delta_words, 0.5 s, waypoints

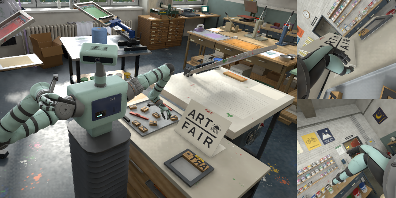R -242 405 640, 93 -3 -38, -36 -35 -86, 81, tips 13 -10 103, 18 89 104, 3 90 105. L 225 994 1479, 25 93 -28, -76 37 54, 17, tips 13 -25 104, 18 -54 105, 3 -54 105. Base. Camera 1083, 4 49 87, 100 -9 0

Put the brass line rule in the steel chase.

R right 0 tipaway 0 L left 24 down 2 away 79 tipnear 2 ccw 17 tipleft 3 close 1t500500500i500500500m500500500 B500500500
